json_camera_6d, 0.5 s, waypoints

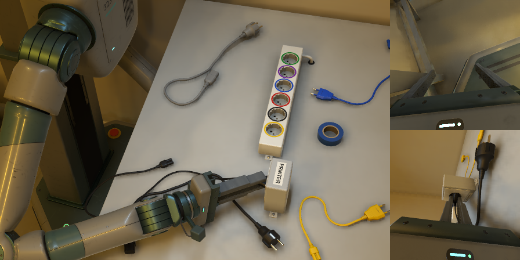R 144 115 1473, 90 -26 35, -9 67 73, 14. L 3 67 2240, 41 74 53, -52 67 -53, 128. Camera 2074, -3 -63 -77
{"right": {"position": [0.144, 0.115, 1.473], "rotation": [0.429, 0.691, -0.582, -0.088, 0.674, 0.734], "gripper": 0.014}, "left": {"position": [0.003, 0.067, 2.240], "rotation": [0.748, 0.052, -0.661, -0.519, 0.667, -0.534], "gripper": 0.128}}

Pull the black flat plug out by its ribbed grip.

{"right": {"position": [0.104, 0.107, 1.480], "rotation": [0.440, 0.686, -0.579, -0.093, 0.677, 0.731], "gripper": 0.000}, "left": {"position": [0.003, 0.067, 2.240], "rotation": [0.747, 0.051, -0.662, -0.519, 0.667, -0.534], "gripper": 0.128}}
